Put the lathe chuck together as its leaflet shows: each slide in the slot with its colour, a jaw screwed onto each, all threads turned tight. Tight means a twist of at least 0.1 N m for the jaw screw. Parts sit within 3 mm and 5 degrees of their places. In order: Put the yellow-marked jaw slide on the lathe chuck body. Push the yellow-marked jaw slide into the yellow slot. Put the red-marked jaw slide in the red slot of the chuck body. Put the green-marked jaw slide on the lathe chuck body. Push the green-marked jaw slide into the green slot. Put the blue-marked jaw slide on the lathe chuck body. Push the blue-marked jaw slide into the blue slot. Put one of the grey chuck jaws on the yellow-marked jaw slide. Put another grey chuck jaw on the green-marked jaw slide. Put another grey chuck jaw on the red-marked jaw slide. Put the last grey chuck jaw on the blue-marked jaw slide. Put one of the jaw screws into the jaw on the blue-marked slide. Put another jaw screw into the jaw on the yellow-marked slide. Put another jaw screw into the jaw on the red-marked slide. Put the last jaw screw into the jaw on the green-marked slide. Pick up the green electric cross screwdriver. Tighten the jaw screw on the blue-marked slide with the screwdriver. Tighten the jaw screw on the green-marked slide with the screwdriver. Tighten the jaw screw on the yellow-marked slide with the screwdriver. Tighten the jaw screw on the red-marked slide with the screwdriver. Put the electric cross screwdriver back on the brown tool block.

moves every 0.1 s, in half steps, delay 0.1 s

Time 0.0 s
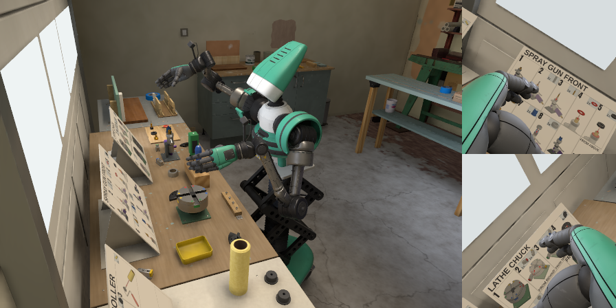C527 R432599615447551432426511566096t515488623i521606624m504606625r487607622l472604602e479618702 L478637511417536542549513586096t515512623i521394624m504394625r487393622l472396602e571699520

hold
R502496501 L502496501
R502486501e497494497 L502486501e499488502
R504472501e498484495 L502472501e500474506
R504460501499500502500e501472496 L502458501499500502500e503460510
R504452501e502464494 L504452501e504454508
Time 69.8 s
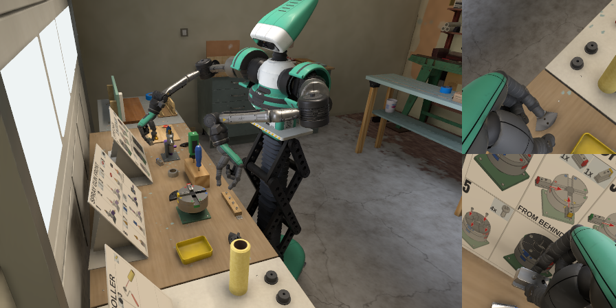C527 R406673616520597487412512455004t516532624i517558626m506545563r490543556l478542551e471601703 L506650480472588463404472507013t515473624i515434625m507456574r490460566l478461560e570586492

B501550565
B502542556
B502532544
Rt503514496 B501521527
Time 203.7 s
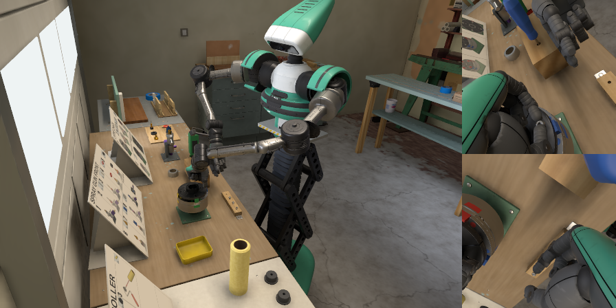C527 R493675550524523406490597521008t515531625i516563625m506543574r490540566l478539559e468603662 L479678528511599505536500407000t518466606i519445608m507456570r490459562l478460556e560612501

R501504498507498509500
R499508496514494520500 L499500502
R500512494522490529500
R501514492527488537500 L500500500
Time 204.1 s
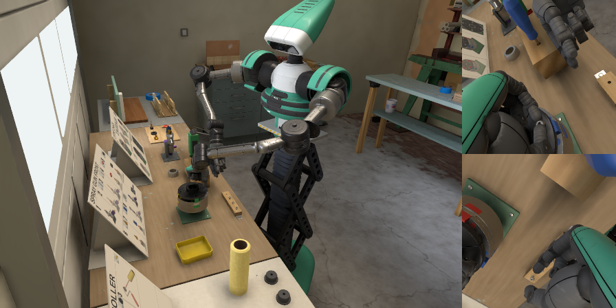C527 R493676550524529407483595525008t515531625i516563625m506543574r490540566l478539559e467603660 L479678528511599505536500407000t518466606i519445608m507456570r490459562l478460556e560612501

R503516491531488545500
R503520491532486549500e492498413
R503522491532486554500e496496401
R503522491532486555500e505502396
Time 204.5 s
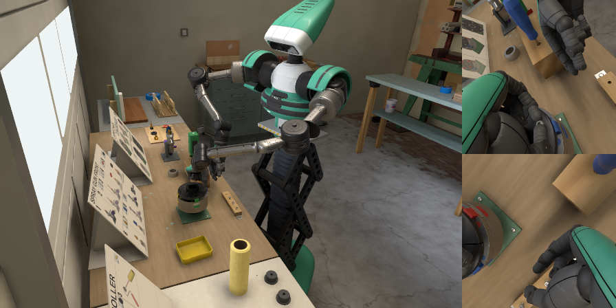C527 R493681548520554418453579540008t515531625i516563625m506543574r490540566l478539559e465602647 L479678528511599505536500407000t518466606i519445608m507456570r490459562l478460556e560612501

R506522489530486555500e513508395
R506524489530486555500e522512393
R506524489527486556500e530514394
R507526492525486555500
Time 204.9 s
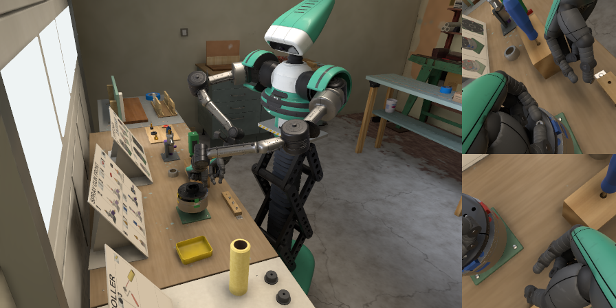C527 R493687547502574433424545547008t515531625i516563625m506543574r490540566l478539559e467603626 L479678528511599505536500407000t518466606i519445608m507456570r490459562l478460556e560612501

R507524492520488552500
R506520494516490546500
R506516496513492536500
R503514497510494527500
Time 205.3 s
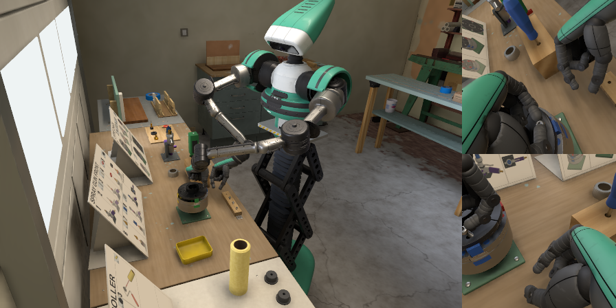C527 R493692546479580443410507543008t515531625i516563625m506543574r490540566l478539559e475607608 L479678528511599505536500407000t518466606i519445608m507456570r490459562l478460556e560612501

R501508498505496515500
hold
hold
L499496502
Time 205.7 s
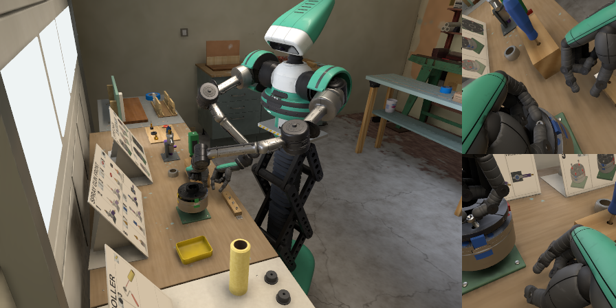C527 R493694545471579446409494540008t515531625i516563625m506543574r490540566l478539559e479610603 L479678528511599505536500407000t518466606i519445608m507456570r490459562l478460556e560612501

L499494502498500499500
L500492500489500494500
L500496500480500491500
L499498502474500489500
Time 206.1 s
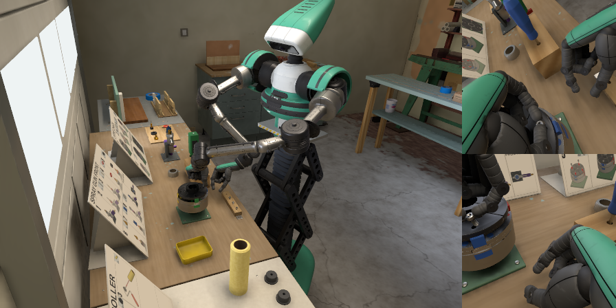C527 R493694545471579446409494540008t515531625i516563625m506543574r490540566l478539559e479610603 L479678528513599502536497407000t518466606i519445608m507456570r490459562l478460556e559611501

L499500502476500490500
L497498501485500495500
L500500500494500498500
hold
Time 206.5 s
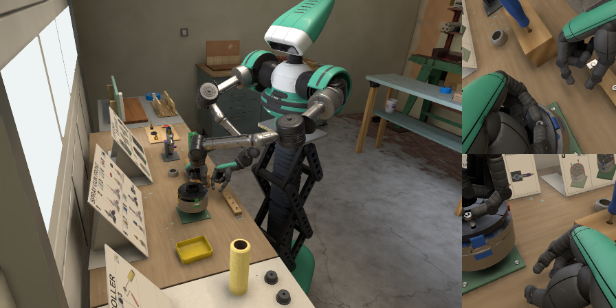C527 R493694546471579446409494540008t515531625i516563625m506543574r490540566l478539559e479610603 L479677528519597487535481408000t518466606i519445608m507456570r490459562l478460556e556608502

hold
hold
hold
hold
L500502500
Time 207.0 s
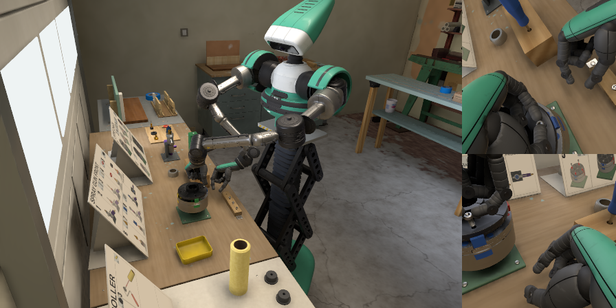C527 R493694546471579446409494540008t515531625i516563625m506543574r490540566l478539559e479610603 L479678528519597486535480409000t518466606i519445608m507456570r490459562l478460556e556608503

L500504500
L499506502
L499506502
L500506500
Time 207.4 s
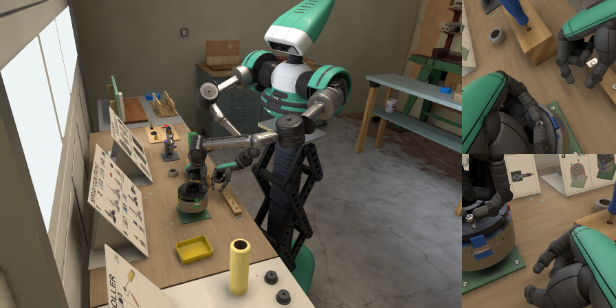C527 R493694546471579446409494540008t515531625i516563625m506543574r490540566l478539559e479610603 L479679528519597486535480409000t518466606i519445608m507456570r490459562l478460556e555608503

hold
L502504501
L502504501
L500504500
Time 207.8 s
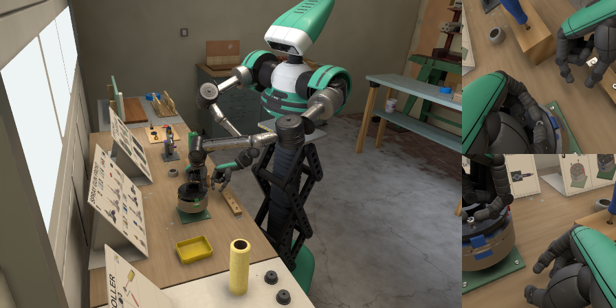C527 R493694546471579446409494540008t515531625i516563625m506543574r490540566l478539559e479610603 L479680528519597486535480409000t518466606i519445608m507456570r490459562l478460556e555609503

L500504500
hold
hold
hold
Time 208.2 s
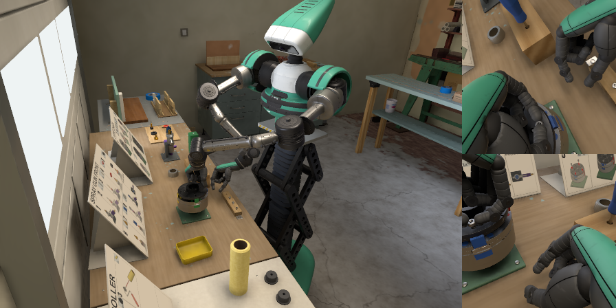C527 R493694546471579446409494540008t515531625i516563625m506543574r490540566l478539559e479610603 L479680528519597486535480409000t518466606i519445608m507456570r490459562l478460556e555609503

hold
hold
L499496502
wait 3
L500500500
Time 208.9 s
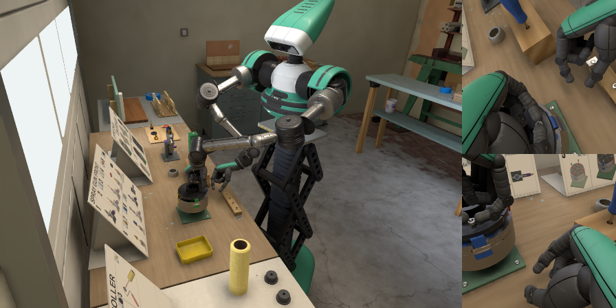C527 R493694545471579446409494540008t515531625i516563625m506543574r490540566l478539559e479610603 L479680528519597486535480409000t518465606i519445608m507456570r490459562l478460556e555609503

L502502501
L502502501
hold
L500500500
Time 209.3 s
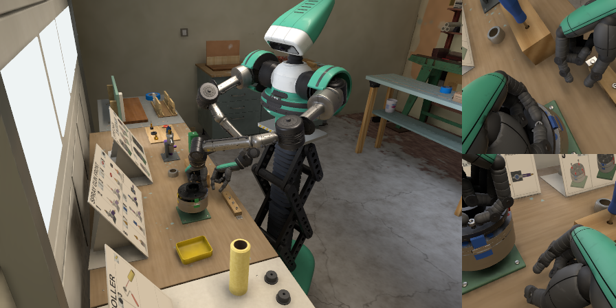C527 R493694546471579446409494540008t515531625i516563625m506543574r490540566l478539559e479610603 L479680528519597486535480409000t518466606i519445608m507456570r490459562l478460556e555609503

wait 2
Li500501500
Lt499500500i500500501
Lt500501500i500499500
Lt500502500i500498500
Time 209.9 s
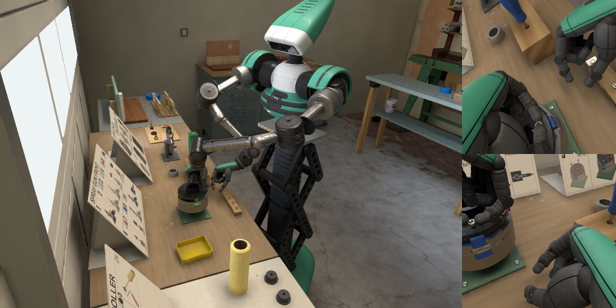C527 R493694546471579446409494540008t515531625i516563625m506543574r490540566l478539559e479610603 L479680528519597486535480409000t517466606i519445608m507456569r490459562l478460556e555609503

Lt501503500i500497499
Lt500504500i499494499m500500501r500500501l500500501
Li499494499m500500502r500500502l500500502
Lt500501500i499496500
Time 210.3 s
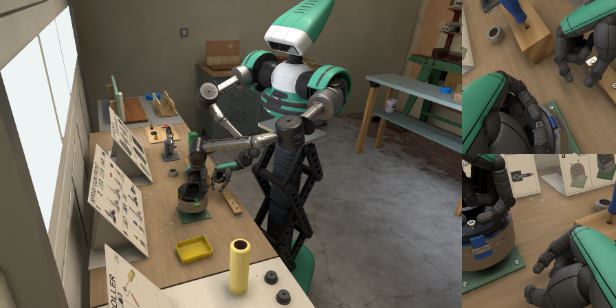C527 R493694546471579446409494540008t515531625i516563625m506543574r490540566l478539559e479610603 L479680528519597486535480409005t518469606i518441608m507456570r490459562l478460556e555609503

Lt500499500m500500502r500500502
Lm499500502l500500501
Lr500500502
Lm500500502r500501501
L500496500r500501501l501501501
L500492500
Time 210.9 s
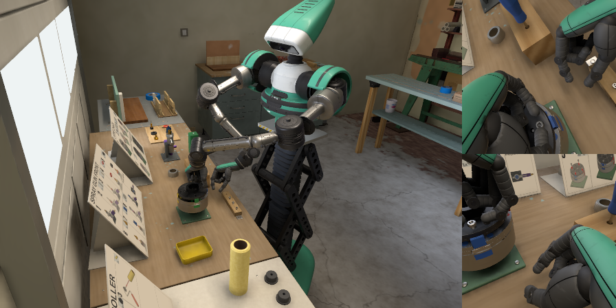C527 R493694546471579446409494540008t515531625i516563625m506543574r490540566l478539559e479610603 L479680528519597486535480409007t517469606i518437608m506456573r490459566l478460558e555609503

L500492500
hold
hold
hold
R495476502497502501500 L509488499500496500500
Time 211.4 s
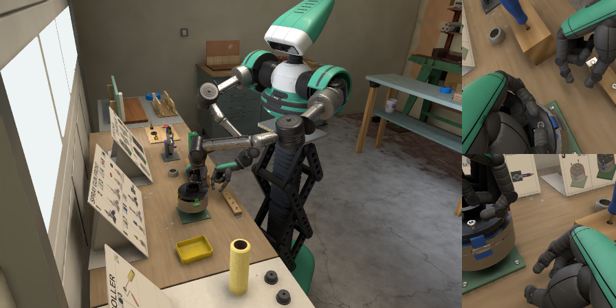C527 R493694546471579446409494540008t515531625i516563625m506543574r490540566l478539559e479610603 L479679528519597486535480409007t517469606i518437608m507456574r490460566l479461559e556609503

R489450507495504502500 L522478497501490503500
R482424509493506502500 L541490493504478508500e560490449
R480408510493508502500 L556512490505466510500
R475392510490508503500e473422522 L570530486506456513500
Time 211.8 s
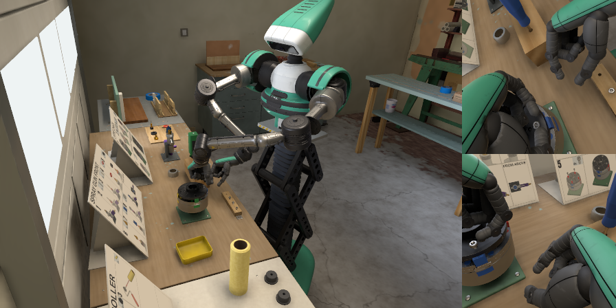C527 R491685547469577445410495542008t515531625i516563625m506543574r490540566l478539559e476605606 L483677527518598488543482411007t517469606i518437608m507456574r490460566l479461559e562608497

R473382512490508503500e480392516 L579540487507450515500
R469376515490510505500e485388520 L580542488505448515500
R467376516490510505500e486408540 L580542490504450514500
R461380520488510504500e483422560 L568536492504454514500
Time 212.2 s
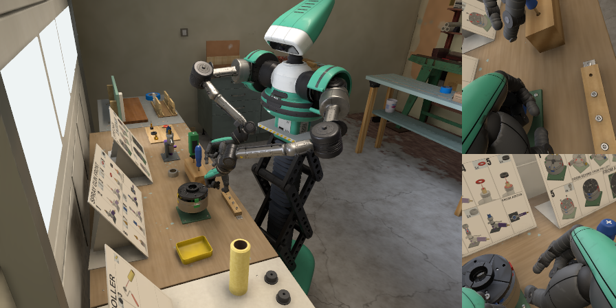C527 R485661549465573441412496548007t515531625i516563625m506543574r490540566l478539559e472585610 L498684524511599497572490431007t517469606i518437608m507456574r490460566l479461559e585609487

R449386525489510502500 L559530495502462513500
R431402533490510505500 L546524497500470511500
R412420539490510505500 L535520497500476506500
R397448547490508505500 L520512498499486504500
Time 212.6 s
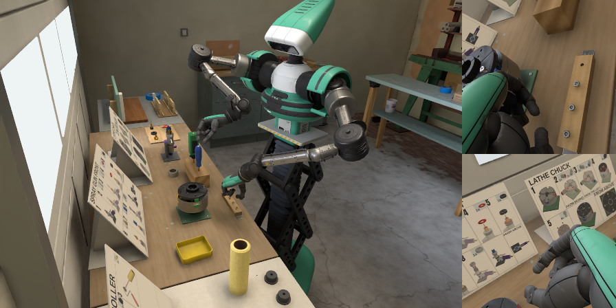C527 R475637554459567438416498554007t515531625i516563625m506543574r490540566l479539559e468570626 L510691523502600500589498454007t517469606i518437608m507456574r490460566l479461559e603609484

R391472551490508505500e493500616
R394490550490508505500e498516603 L499500502500500500500
R404498545490508505500e502518585 L497500501
R422500536492508504500e504516563
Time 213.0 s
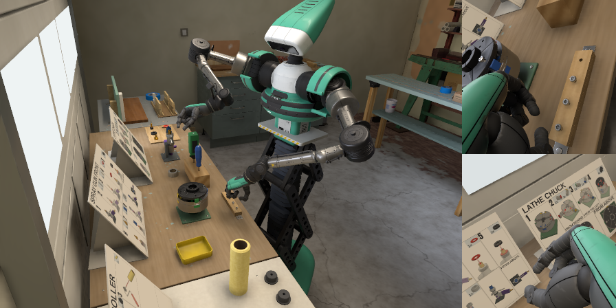C527 R453630564453561436419499559007t515531625i516563625m506543574r490540566l478539559e467569649 L513693523500600500592500460007t517469606i518437608m507456574r490460566l479461559e606610485

R441500528494506504500
R467502516
R489500507
hold
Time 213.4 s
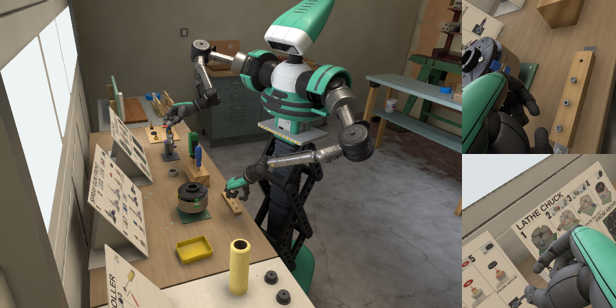C527 R440630569450557435421500562008t515531625i516563625m506543574r490540566l478539559e467572659 L513692523500600500591500460007t517469606i518437608m507456574r490460566l479461559e606610485

hold
L500516500
L499532502
L499542502
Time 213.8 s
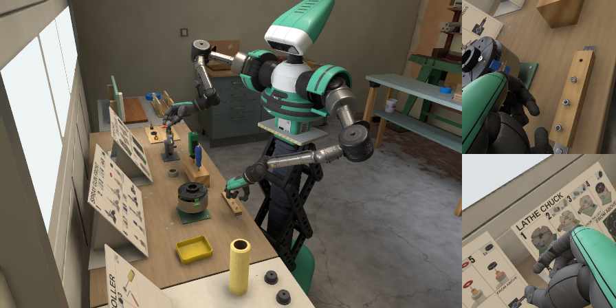C527 R440630570449557435421500562008t515531625i516563625m506543574r490540566l478539559e468572660 L513694523500600500591500460007t517469606i518437608m507456574r490460566l479461559e605610485

L497542501
L499536502
L500526500
L500514500
